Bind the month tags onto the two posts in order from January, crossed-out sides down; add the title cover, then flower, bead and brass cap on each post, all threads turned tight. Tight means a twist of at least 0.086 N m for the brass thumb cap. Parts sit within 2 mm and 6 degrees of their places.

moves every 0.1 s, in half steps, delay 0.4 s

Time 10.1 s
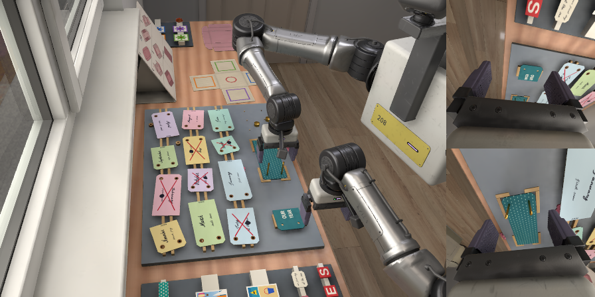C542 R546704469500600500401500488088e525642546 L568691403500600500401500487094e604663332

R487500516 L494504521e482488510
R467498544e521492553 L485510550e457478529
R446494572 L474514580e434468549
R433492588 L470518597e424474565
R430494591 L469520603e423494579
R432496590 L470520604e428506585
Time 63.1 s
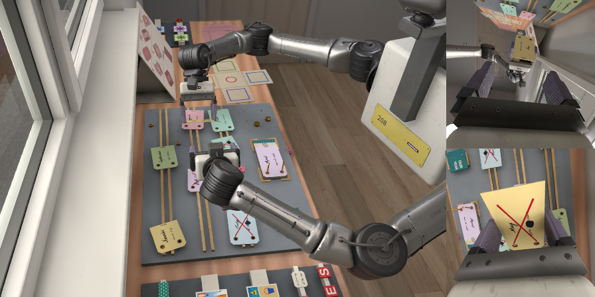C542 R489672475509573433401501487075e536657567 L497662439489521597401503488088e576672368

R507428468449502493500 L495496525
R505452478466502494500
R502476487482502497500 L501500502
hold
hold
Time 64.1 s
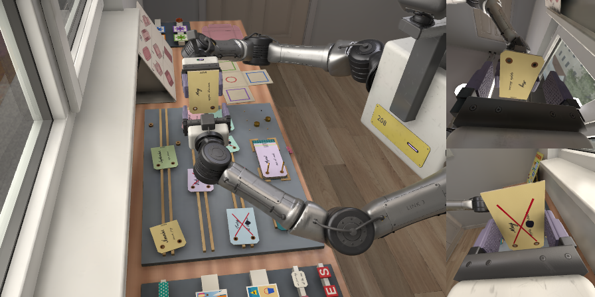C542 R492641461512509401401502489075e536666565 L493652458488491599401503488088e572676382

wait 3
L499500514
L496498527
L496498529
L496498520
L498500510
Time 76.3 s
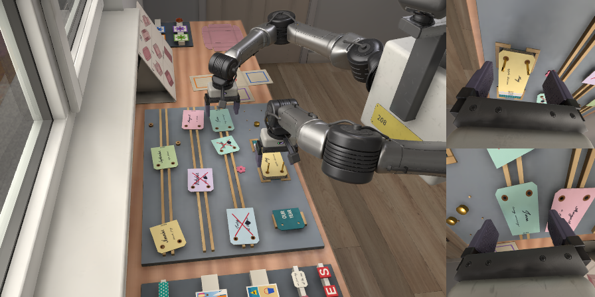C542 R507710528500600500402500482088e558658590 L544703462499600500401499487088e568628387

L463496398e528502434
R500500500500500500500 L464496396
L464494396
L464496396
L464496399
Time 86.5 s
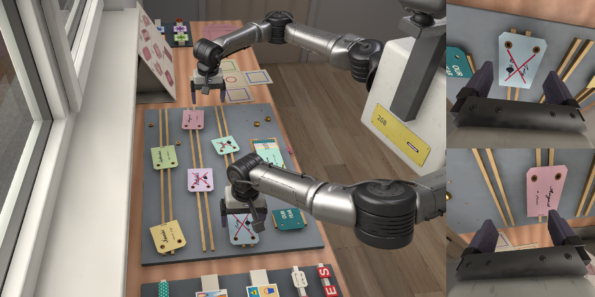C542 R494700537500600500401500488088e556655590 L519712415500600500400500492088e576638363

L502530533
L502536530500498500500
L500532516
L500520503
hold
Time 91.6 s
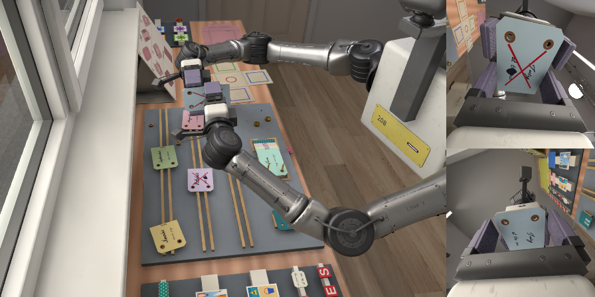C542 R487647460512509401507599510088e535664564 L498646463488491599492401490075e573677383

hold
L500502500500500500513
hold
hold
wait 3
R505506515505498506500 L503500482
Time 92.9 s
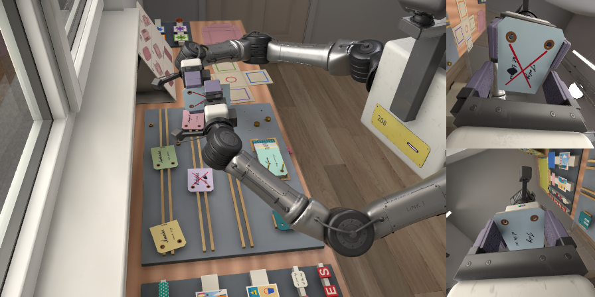C542 R488647462512512402503599513076e537663567 L499646461488491599493401490088e574679380

R582574501552466564500 L507574428443488436500
R580572505552460561500e498474501 L506576437440482436500e511422451
R580570508552454555500 L505576435440474438500e506418464
R580570505554450551500 L507576431439468441500
R582570504555446545500 L507576428438462445500
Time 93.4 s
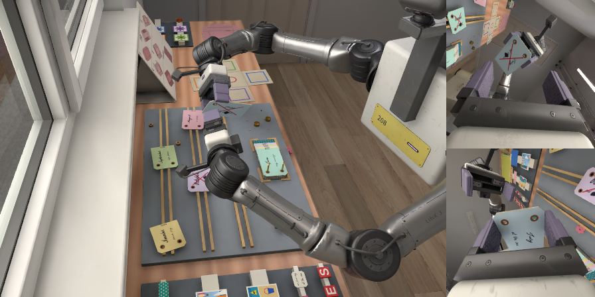C542 R505663467511553416451577542076e541657574 L501659437488523596460410517088e579668360

R580568505554442538500 L508574430437456451500
R580568508556438531500 L507570431437450457500
R580568508558436524500 L506570430436446462500e490448513
R573570506551444517500 L507566431437446469500e490450519
R559576505538458510500 L507562434441448477500e487462524
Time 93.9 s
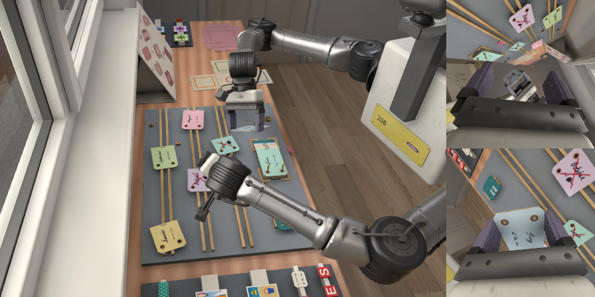C542 R526682469506589455408522533076e536654568 L503679420491575566415460535088e580650354

R544570505522474505500 L507550447450456485500
R527554504511488501500 L504534462464466491500
R511534501 L502520477479480497500
L499508490492492499500
hold
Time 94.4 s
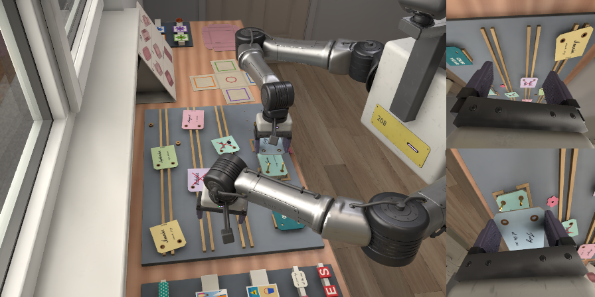C542 R545701470500600498401500490076e528658551 L505696402498599514400498500088e578640359

hold
R500500500
hold
hold
R500502500
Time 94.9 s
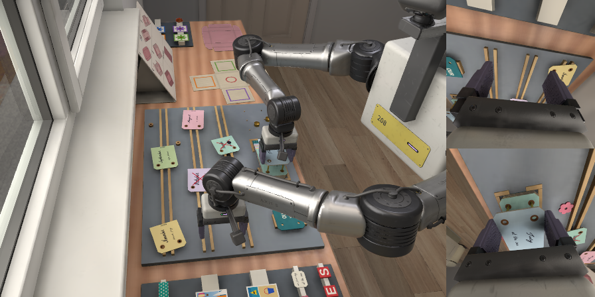C542 R547707471500600501401500487076e527661550 L505700398499600500401500488088e577639360

R500506500
R499508498
R500510500
R500512500
R500512500
R500510500
R500510500
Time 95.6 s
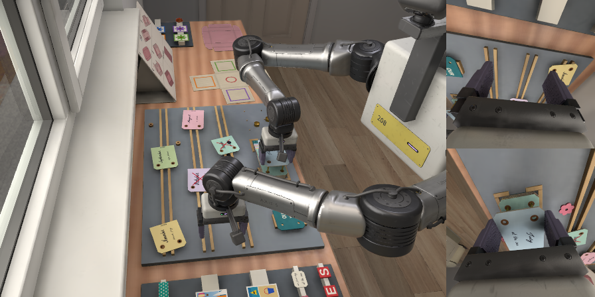C542 R547708470500600500401500487076e528662550 L505700398499600500401500488088e577639360

R500510500
R500512500
R500512500
R500510500
R500510500e500498500
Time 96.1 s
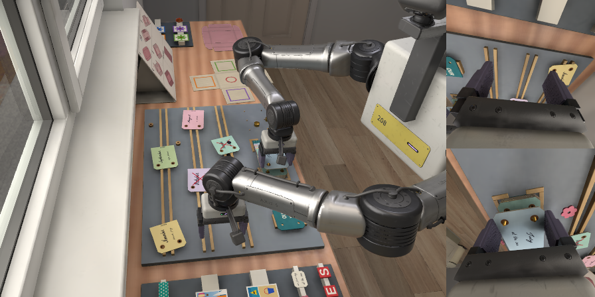C542 R547711470500600501401500487076e528663550 L505700398499600500401500488088e577639360

R500510500
R500510500
R502512499
R502512499
R500510500
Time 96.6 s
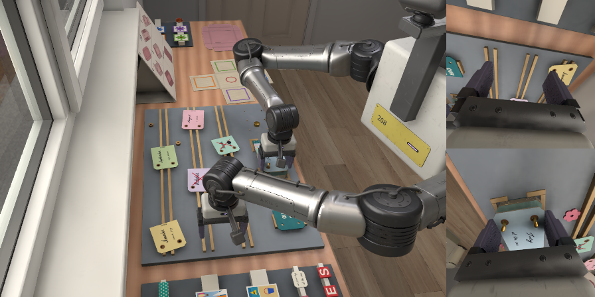C542 R547714470500600501401500487076e528664550 L505699398499600501401499488088e577639360

L500500500
hold
R500500500
hold
R500500500500500500513
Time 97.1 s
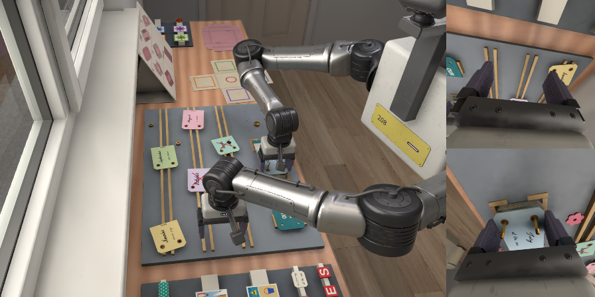C542 R547717470500600500401500487076e528665550 L505700398499600501401500488088e577639360

hold
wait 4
R500494500
R500468500
R495440504
R473436521
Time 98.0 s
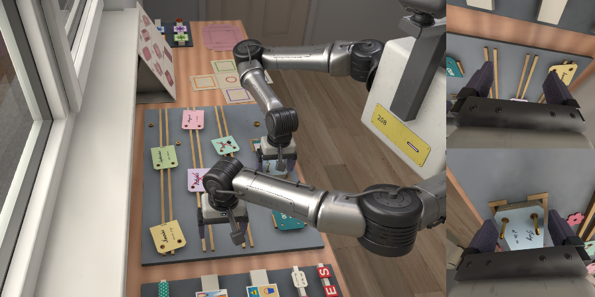C542 R547717470500600500401500487089e528665550 L505700398499600501401500488088e577639360

R448450544500502500500 L500500500
R430472563500504500500
R422490569500506500500
R418500570
R417500569500504500500
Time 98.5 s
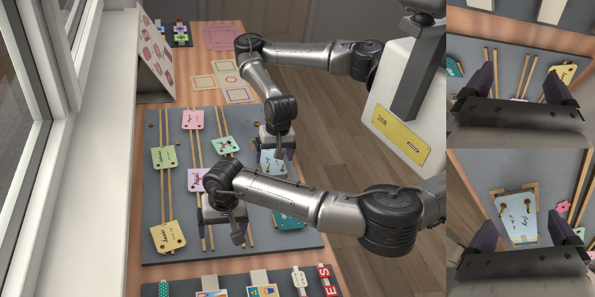C542 R542705475500600500401500487089e530658556 L505700397499600500401499488088e577639360

R416500571500504500500
R416502571500504500500e529486541
R418500570501504502500e526484536
R418500570501506502500
R418500570
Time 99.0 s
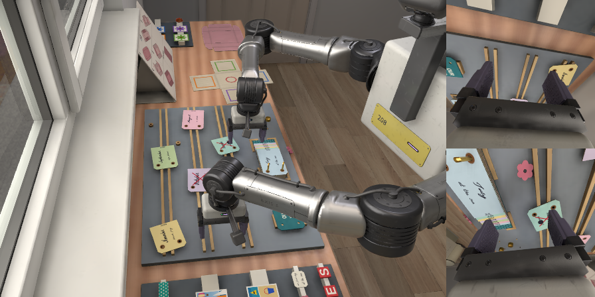C542 R520703493500600500400500491089e539655572 L505700398499600501401499488088e577639360

R418500570500504500500
R418502570500504500500
R419508569501506502500
R428524561
R441538551500504503500
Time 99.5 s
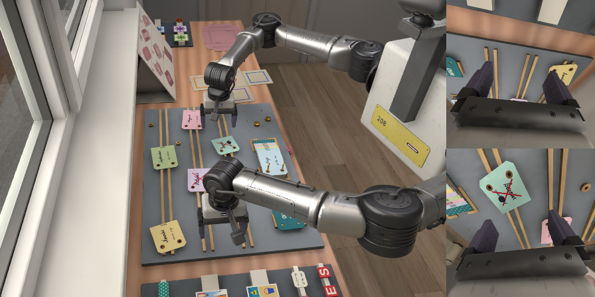C542 R501704510500600500400500495089e544653578 L505700398499600500401499488088e577640360

R459540532
R476532518
R491518505
R498508501500500500500
R500502500
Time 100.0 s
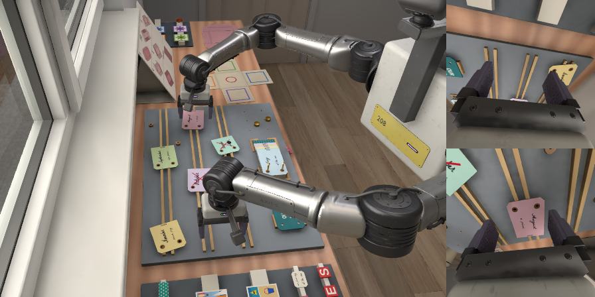C542 R482710526500600500400500499089e544655578 L505700398499600500401499488088e577640360

hold
R500502500
R502518499
R504534499
R504536499
R502528499
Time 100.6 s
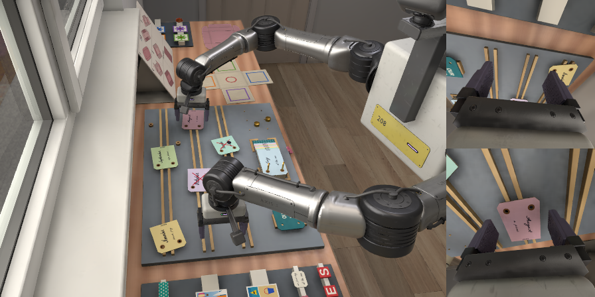C542 R480712527500600500400500499089e544656578 L505700398499600501401500488088e577640360

R500516500
hold
hold
R500500500500500500481
hold
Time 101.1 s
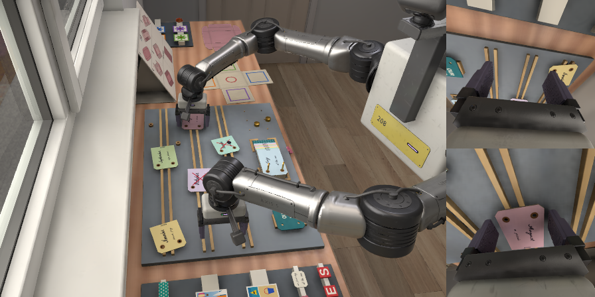C542 R481720527500600500400500499089e544658577 L505700398499600500401500488088e577640360

hold
hold
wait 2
R500494500e501492502
R500468500e498480501
R505438496e504476507
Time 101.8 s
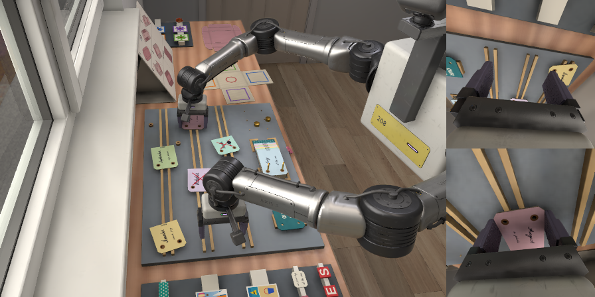C542 R481720527500600500400500499076e544658577 L505700398499600500401500488088e577640360

R521426482500498500500
R544430462
R564456446500496500500
R576482435
R582498430500496497500
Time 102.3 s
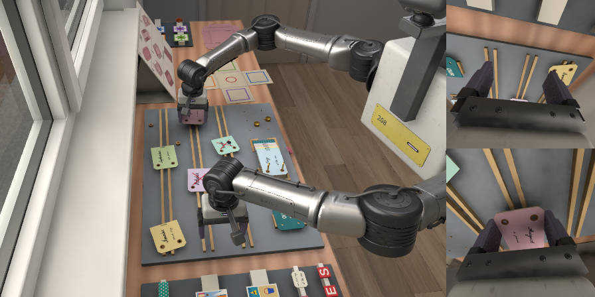C542 R483709526500600500400500499075e544654579 L505700398499600501401499488088e577639360

R582500430500496497500
R581500428500494500500
R581500428e482502479
R582502430499496498500e478500474
R582500430499496498500
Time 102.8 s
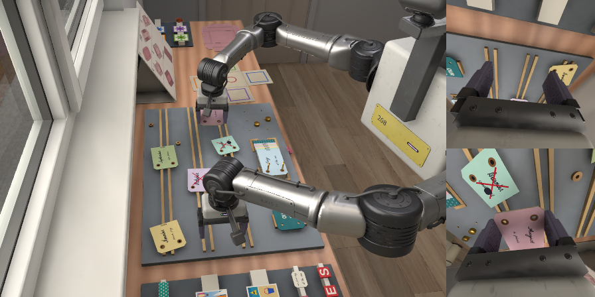C542 R500703511500600500400500496075e545653579 L505700398500600501401500488088e577639360

R581500431499496498500
R579500430500496500500
R581500428500496500500
R579500430500496497500
R575504436500496497500
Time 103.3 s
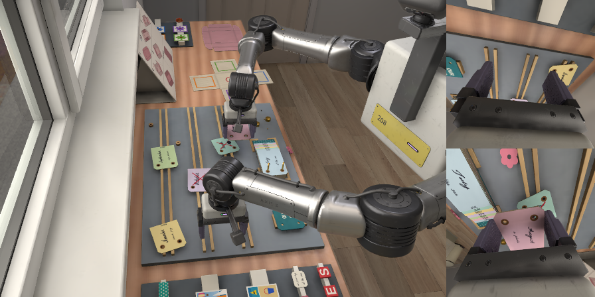C542 R523703491499600500400499491075e538655571 L505700398500600500401500488088e577639360

R565510444500496500500e468512435
R547516460e477508451
R529518475500498500500e487510469
R512512490
hold
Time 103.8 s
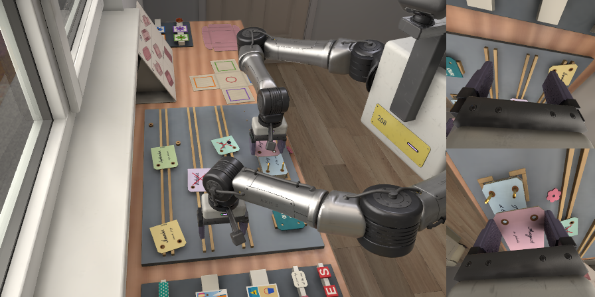C542 R543704474500600500401500488075e529658554 L505700398500600500401500488088e577639360

R500500500
hold
R500500500
R500504500
R499506498
R499508498
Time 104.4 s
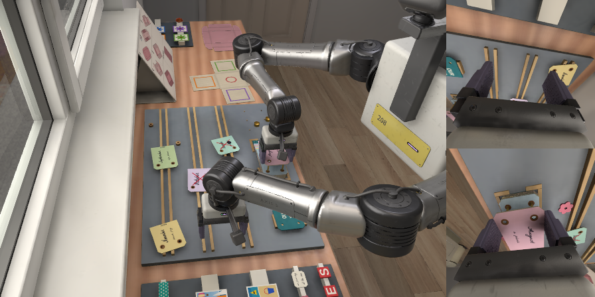C542 R547707471500600500401500487075e527660550 L505700398499600500401500488088e577639360

R500510500
R500512500
R500512500
R500512500
R500512500
R500512500
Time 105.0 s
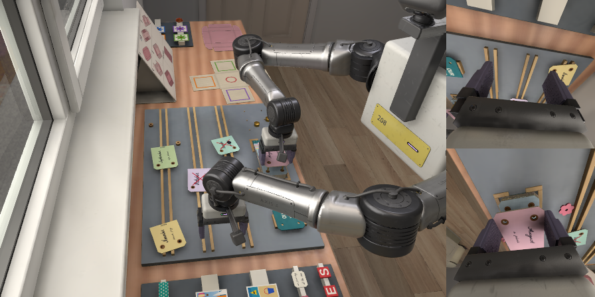C542 R547709470500600500401500487075e527661550 L505700398499600500401500488088e577639360

R500512500
R500512500
R500512500
R500512500
R500512500
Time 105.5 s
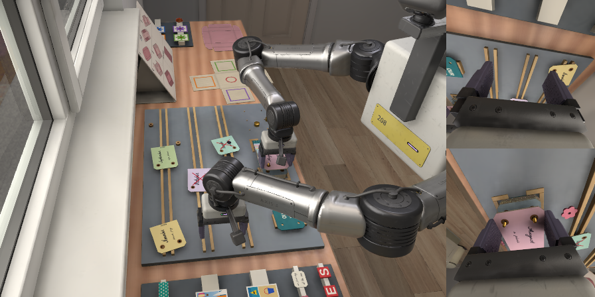C542 R547712470500600500401500487075e528663550 L505700398499600501401500488088e577639360

R500510500
R500510500
hold
hold
R500500500
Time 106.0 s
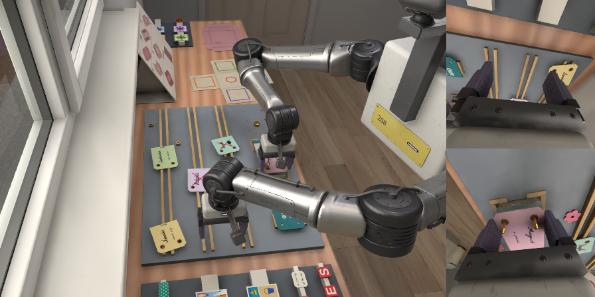C542 R547715470500600500401500487075e528665550 L505700398499600500401500488088e577639360

hold
R500500500500502500513
hold
hold
hold
hold
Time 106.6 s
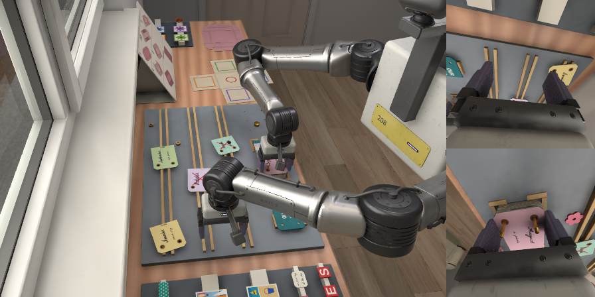C542 R547716470500600500401500487075e528665550 L505700398499600501401500488088e577639360

hold
R500494500
R500468500
R494442500
R464438504500498500500
R431454506
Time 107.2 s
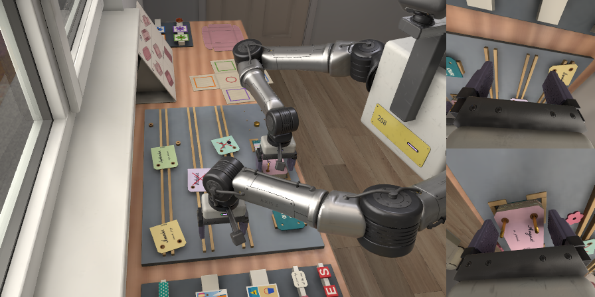C542 R547716470500600500401500488088e528665550 L505700398499600501401500488088e577639360

R407474508500496500500
R397492509500496500500
R393500510500496500500e503486513
R393500510500496500500
R392500508
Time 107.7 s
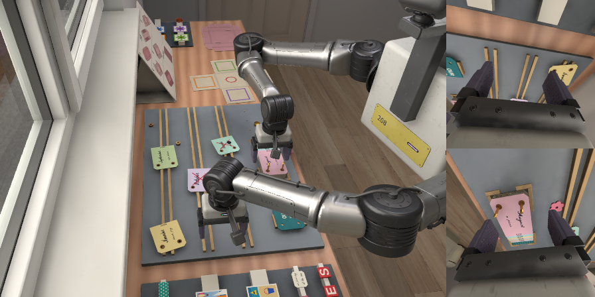C542 R537704471500600500401500487088e528658553 L505700398499600501401499488088e577639360

R392502508500496500500
R394500509
R394500509500496503500
R392500508500496503500
R392502508501496502500
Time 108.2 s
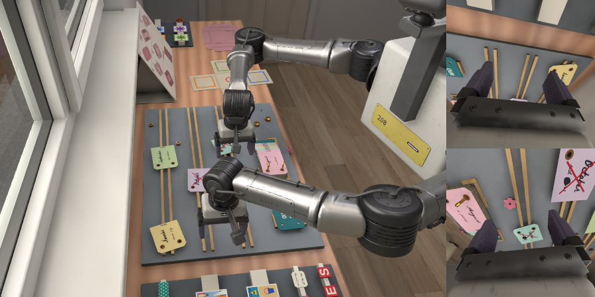C542 R509704474501600500401501483088e528656552 L505700398499600500401499488088e577639360

R393504507501496502500
R396510507500496503500
R407524508498496501500
R424538507
R450540503501498502500
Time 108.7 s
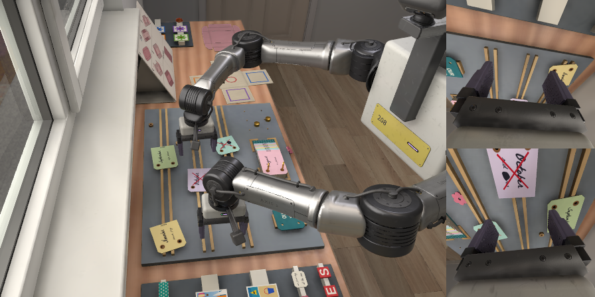C542 R481704476501600500402501480088e525656543 L505700398499600500401499488088e577639360

R472534501
R486522499
hold
hold
hold
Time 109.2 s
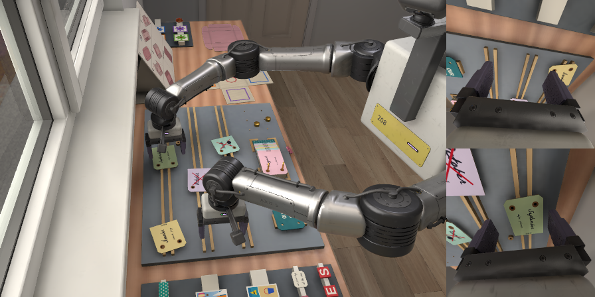C542 R462710478500600500403500477088e522659532 L505700398499600500401499488088e577639360

R503518500
R504534502
R504538502
R503528500
R500516500
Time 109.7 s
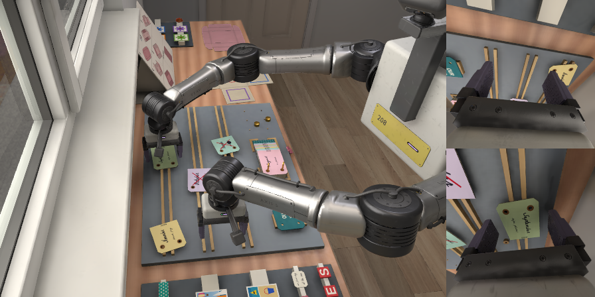C542 R461713478500600500403500477088e522660531 L505700398499600500401500488088e577639360

hold
R500500500
hold
R500500500500500500481
hold
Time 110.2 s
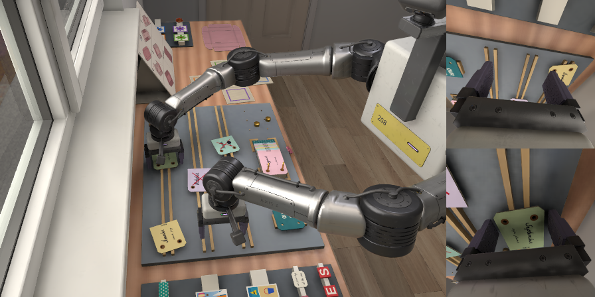C542 R461720478500600500403500477088e523663531 L505700398499600501401500488088e577639360

hold
hold
hold
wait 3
R500494500
R502468499
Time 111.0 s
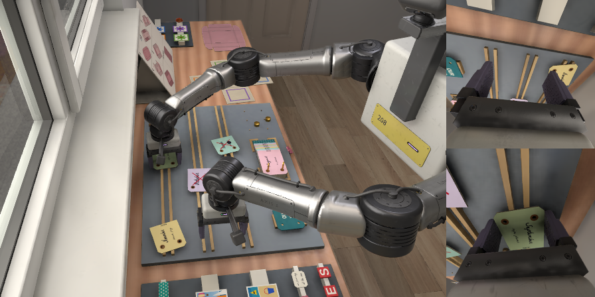C542 R461720478500600500403500477076e523663531 L505700398499600501401500488088e577639360

R507440499
R527426498500502500500
R554430496
R583456495500502500500
R600482494500504497500e514488556
R608498492500504497500
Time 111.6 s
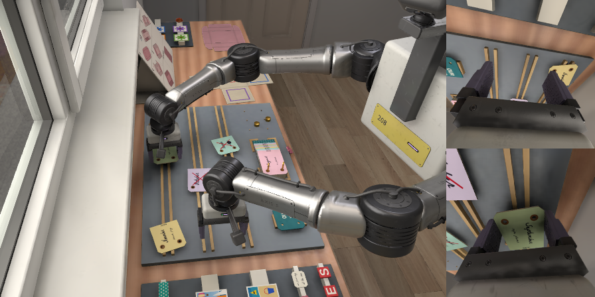C542 R462712478499600500403499477076e522660532 L505700398499600501401500488088e577639360

R607500490499504498500
R607502490499504498500
R607502490500504497500
R607502490
R607500490502504499500
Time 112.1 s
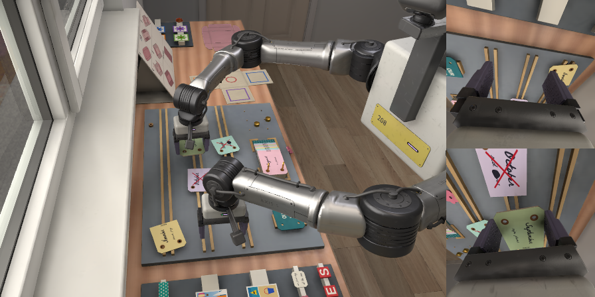C542 R488703476499600500402499480076e526655548 L505700398499600501401500488088e577639360

R607500490500504500500
R607502490499504498500e503500503
R607502490
R607502490500504497500
R600508491
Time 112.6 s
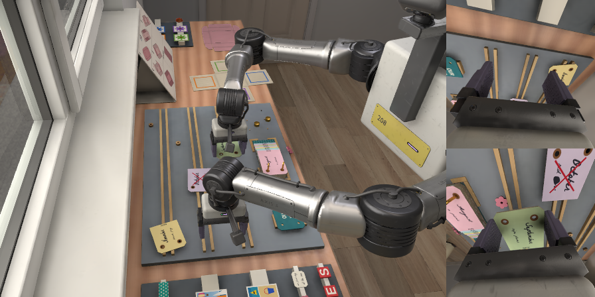C542 R516703473499600500401499484076e529656554 L505700398499600501401500488088e577639360

R587512491502502499500
R563516494500502500500
R539518496
R517512499
hold
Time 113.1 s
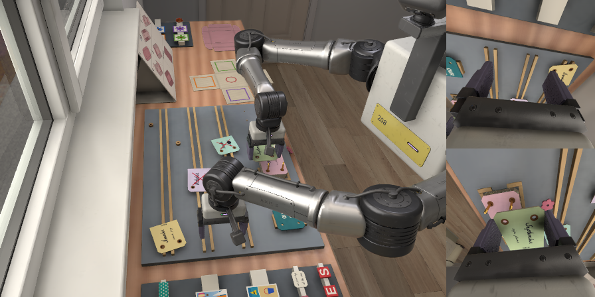C542 R542704471500600500401500486076e528658551 L505700398500600501401500488088e577639360

R500500500
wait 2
R500504500
R499506498
R499508498
R500510500
